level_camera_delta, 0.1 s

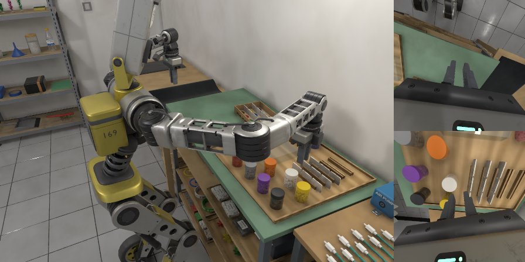R 334 580 761, -1 100 0, 76 1 65, 21. L -132 468 1260, 0 100 0, -49 0 87, 18. Base. Camera 705, -2 51 86, 100 5 0

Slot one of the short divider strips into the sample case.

R537522491500526499500 L500500500 B500500500
